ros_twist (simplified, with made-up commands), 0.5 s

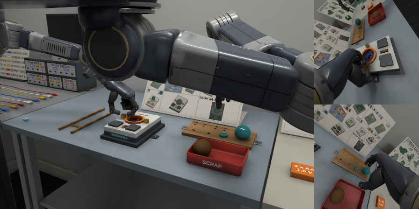R 458 -294 153, 0 0 -100, 100 0 0, 63, tips 15 8 124, 24 85 125, 7 86 126, -10 40 66, -21 40 59. L 427 45 51, 0 1 -100, -35 94 1, 11, tips 17 -28 106, 17 -66 108, 6 -43 73, -10 -41 64, -21 -39 58. Base. Camera -270 -466 382, 83 45 -32, 48 -88 0

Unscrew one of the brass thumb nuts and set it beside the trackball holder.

right_twist: {linear: {x: 0.000, y: 0.000, z: 0.000}, angular: {x: 0.00, y: 0.00, z: 0.00}}
right_gripper: {position: 0.063}
right_thumb: {thumb_x: 0.000, thumb_y: 0.000, thumb_z: 0.000}
right_index: {index_x: 0.000, index_y: 0.000, index_z: 0.000}
right_middle: {middle_x: 0.000, middle_y: 0.000, middle_z: 0.000}
right_ring: {ring_x: 0.000, ring_y: 0.000, ring_z: 0.000}
right_little: {little_x: 0.000, little_y: 0.000, little_z: 0.000}
left_twist: {linear: {x: -0.001, y: -0.005, z: 0.000}, angular: {x: -0.01, y: 0.00, z: -1.61}}
left_gripper: {position: 0.012}
left_thumb: {thumb_x: 0.000, thumb_y: 0.000, thumb_z: 0.000}
left_index: {index_x: 0.000, index_y: 0.000, index_z: 0.000}
left_middle: {middle_x: 0.000, middle_y: 0.000, middle_z: 0.002}
left_ring: {ring_x: 0.000, ring_y: 0.001, ring_z: 0.004}
left_little: {little_x: 0.000, little_y: 0.000, little_z: 0.004}
cmd_vel: {linear: {x: 0.000, y: 0.000}, angular: {z: 0.000}}
